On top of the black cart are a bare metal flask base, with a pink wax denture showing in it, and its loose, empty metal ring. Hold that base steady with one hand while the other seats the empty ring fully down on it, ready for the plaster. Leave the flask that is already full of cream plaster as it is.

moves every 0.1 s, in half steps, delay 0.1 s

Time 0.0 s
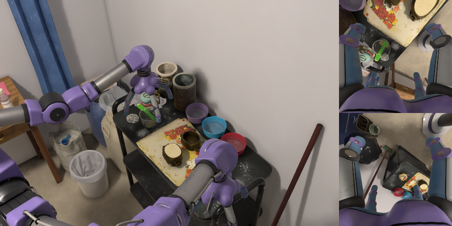C545 R522766405500600500457500590195t500390679i609500679m500609679r391500679 L460789554500600500543500410195t500610679i610500679m500390679r390500679

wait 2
R501504502502500499500
R503512505503498498500
R506520510508498498500
R508526514510498497500
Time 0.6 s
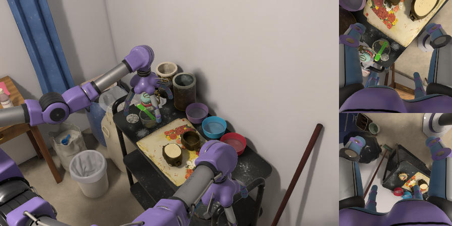C545 R522767406501600502456499590195t500390679i609500679m500609679r391500679 L460789554500600500543500410195t500610679i610500679m500390679r390500679

R508530518513496495500
R508536523515494494500
R508540530518496492500
R507542537520496491500
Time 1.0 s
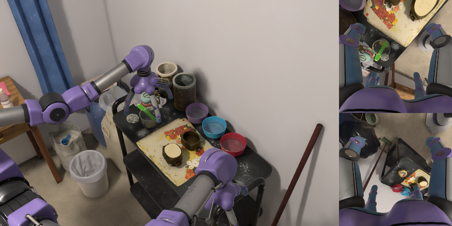C545 R524774411504599512454491588195t500390679i609500679m500609679r391500679 L460789554500600500543500410195t500610679i610500679m500390679r390500679

R506542543523496492500
R503540546525494491500
R502538552526496490500
R500534557529496490500
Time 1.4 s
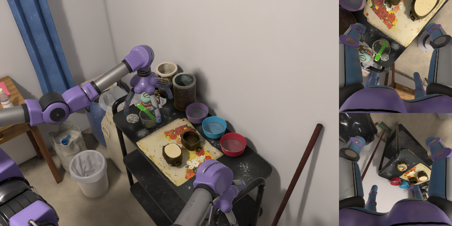C545 R525784422510595531449478583195t500390679i609500679m500609679r391500679 L461789554500600500543500410195t500610679i610500679m500390679r390500679

R498530558529496490500
R497524559529498490500
R495520560529498490500
R494514559527498491500
